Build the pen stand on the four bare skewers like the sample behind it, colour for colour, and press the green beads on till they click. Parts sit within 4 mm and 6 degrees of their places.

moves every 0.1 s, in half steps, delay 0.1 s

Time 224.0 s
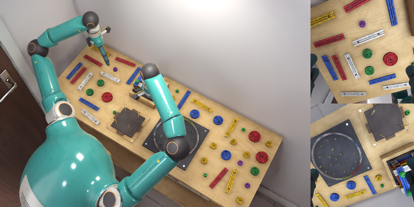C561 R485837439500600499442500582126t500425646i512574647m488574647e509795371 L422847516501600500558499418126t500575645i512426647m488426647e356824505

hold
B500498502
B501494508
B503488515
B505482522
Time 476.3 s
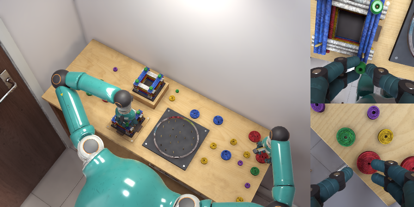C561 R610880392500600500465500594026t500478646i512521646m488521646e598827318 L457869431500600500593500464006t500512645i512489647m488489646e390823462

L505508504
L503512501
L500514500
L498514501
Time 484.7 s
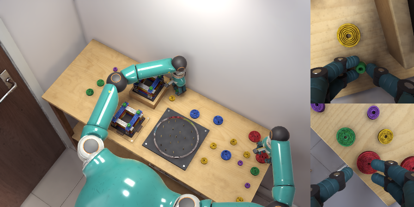C561 R610880392500600500465500594026t500478646i512521646m488521646e597827318 L517895490500600500443500582009t500514646i512488647m488488647e446838467

Lt500491496i500507497m500506497
hold
L500498500
L500486500
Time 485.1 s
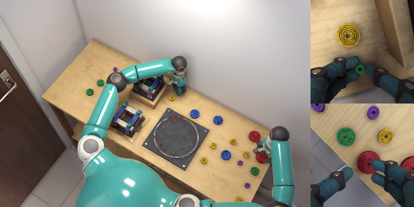C561 R610880392500600500465500594026t500478646i512521646m488521646e597827318 L517895490500600500443500582007t500512645i512488647m488489646e446838467

L499470498
L496442493500512500500
L490422485500526500500
L476414468500544500500
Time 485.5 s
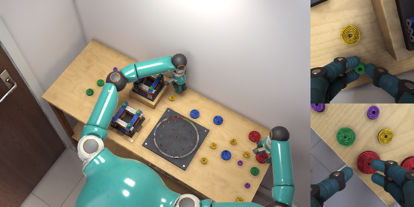C561 R610880392500600500465500594026t500478646i512521646m488521646e597827318 L516883489500600500451500587007t500512645i512488647m488489646e445832467

L460420451500558500500
L446436438498564501500
L435452431498566501500
L427468428498566501500
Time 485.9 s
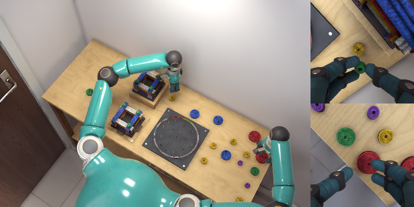C561 R610880392500600500465500594026t500478646i512521646m488521646e597827318 L505868475500600501496499600007t500512645i512488647m488489646e432826468

L421480429498566501500
L418488433498566501500e420490500
L415492435498566501500
L410498439496568502500
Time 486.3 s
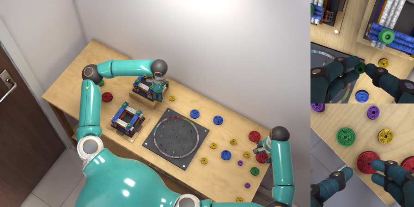C561 R610880392500600500465500594026t500478646i512521646m488521646e598828318 L490865462501600501539499592007t500512645i512488647m488489646e414824468

L408502443496568502500
L405504447498566501500
L404506452498566501500
L401510456496566502500
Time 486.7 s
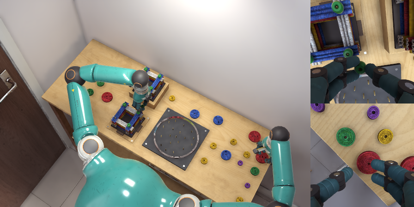C561 R610880392500600500465500594026t500478646i512521646m488521646e598828318 L469866450501600501579499561007t500512645i512488647m488489646e395824464

L399510461496564502500
L403510468498558501500
L413510474498548501500
L437508484498530501500
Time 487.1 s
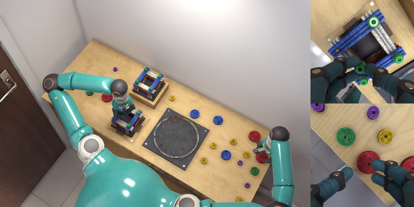C561 R610880392500600500465500594026t500478646i512521646m488521646e598828318 L448868441500600501598500520007t500512645i512488647m488489646e373822451

L461504491498514501500
L481502499i500508497m500505499
hold
hold
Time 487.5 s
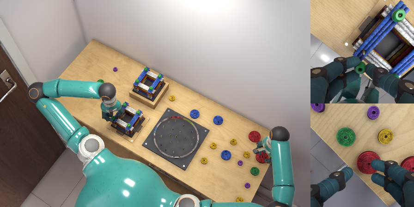C561 R610880392500600500465500594026t500478646i512521646m488521646e598828318 L440869440500600500600500509006t500512645i512488647m488489646e366821445

L502500499500500500500
L501500502
L503502510
L505504518
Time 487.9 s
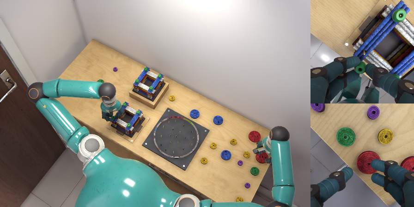C561 R610880392500600500465500594026t500478646i512521646m488521646e598828318 L440869440500600500600500509006t500512645i512488646m488489646e367821445

L505504518
L503502514
L501506506
L500510500
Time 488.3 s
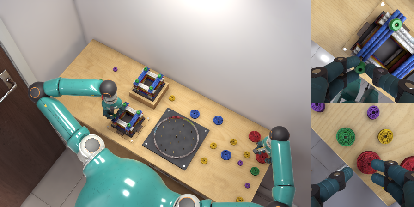C561 R610880392500600500465500594026t500478646i512521646m488521646e598828318 L441870443500600500600500509006t500512645i512488646m488489646e367821446

L500514500
L500516500
L500514500
L500512500
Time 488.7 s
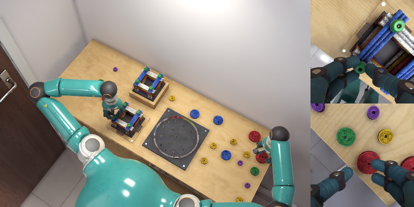C561 R610880392500600500465500594026t500478646i512521646m488521646e598828318 L441873443500600500600500509006t500512645i512488646m488489646e367822446

L500508500
hold
hold
L500498500t500495498i500506497m500504498
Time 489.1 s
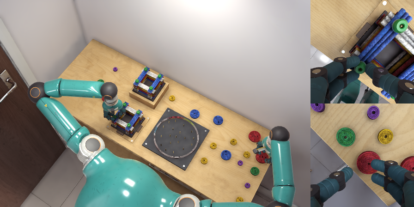C561 R610880392500600500465500594026t500478646i512521646m488521646e598828318 L441874443500600500600500509006t500512645i512488646m488489646e367822446

L500496500t500498499i500502499m500501499
L500494500t500501500i500499500m500499500
L500494500t500502500i500498500m500498500
L500492500t500503500i500497500m500497500
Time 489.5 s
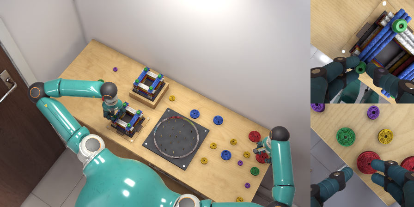C561 R610880392500600500465500594026t500478646i512521646m488521646e598828318 L441873443500600500600500509010t500514645i512487647m488487646e367822446

L500490500t500504500i500496500m500495500
L493488499t500507500i500493500m500492500
L486488499m500494500
L479492500
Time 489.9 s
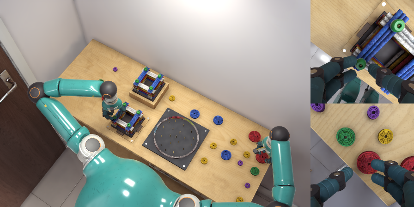C561 R610880392500600500465500594026t500478646i512521646m488521646e598828318 L440871443500600500600500510023t500521645i512481646m488481646e365821444

L476496497
L480500497
L488502499
L496506500
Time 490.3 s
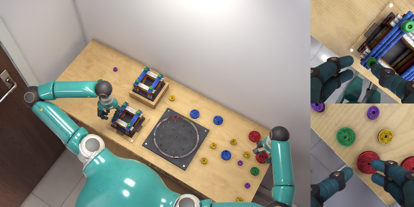C561 R610880392500600500465500594026t500478646i512521646m488521646e598828318 L436870443500600500600500509025t500522645i512479647m488479646e361820439

L498510501
L500512500
L500514500
L497518499
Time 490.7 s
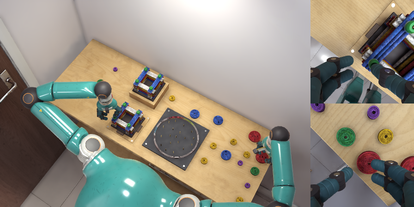C561 R610880392500600500465500594026t500478646i512521646m488521646e598828318 L436872443501600500600499509025t500521645i512479647m488479646e361819438

L497520499t500501501e500492496
L496522500e501486493
L496524500t500502502e503484494
hold
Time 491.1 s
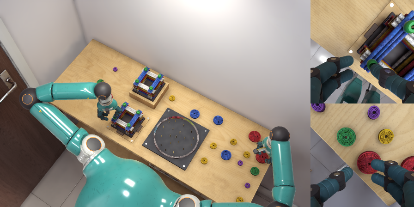C561 R610880392500600500465500594026t500478646i512521646m488521646e598828318 L436873443502600501600498509024t500520644i512479647m488479646e361816435

L493524499t500504503
hold
Lt500505504
L493522499t500511504i500495500m500494500
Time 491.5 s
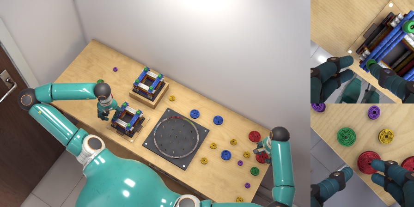C561 R610880392500600500465500594026t500478646i512521646m488521646e598828318 L436873443503600501599497510023t500520644i512479647m488479646e360816435

L493510499t500522503i500486500m500486500
L496494500t500534502i500479500m500479500
L507470505t500536500
L517446511t500511499
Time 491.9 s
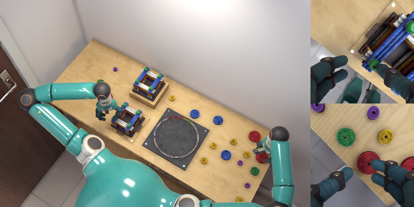C561 R609880392500600500465500594026t500478646i512521646m488521646e598828318 L436870443501600500600499509071t500550646i512461647m488461647e362817437

L538432525t500496499
L556430536t500491500e592558607
L564434543t500494500e601536591
L562442539e591504560
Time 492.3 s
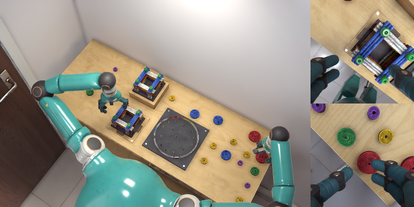C561 R610880392500600500465500594026t500478646i512521646m488521646e597828318 L447855450500600499600500509071t500545646i512458647m488458646e378826456

L547458527e562486530
L529474516e532484512
L512488509
hold
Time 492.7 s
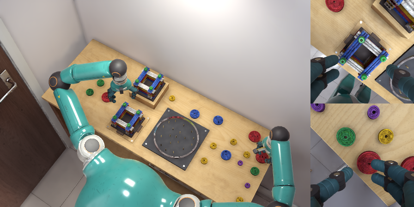C561 R610880392500600500465500594026t500478646i512521646m488521646e597827318 L454848455500600500600500509070t500545646i512457647m488458646e387824461

hold
hold
hold
hold
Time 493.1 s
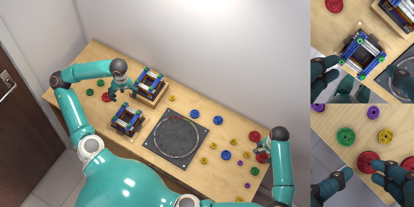C561 R610880392500600500465500594026t500478646i512521646m488521646e598828318 L454848455500600500600500509070t500544646i512457647m488458646e387824461

hold
hold
hold
hold
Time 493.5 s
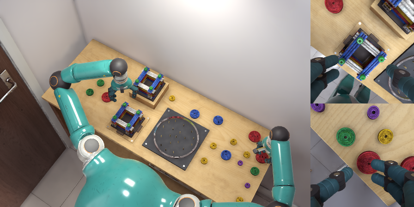C561 R610880392500600500465500594026t500478646i512521646m488521646e597828318 L454848455500600500600500509070t500544646i512457647m488458646e387824461

done
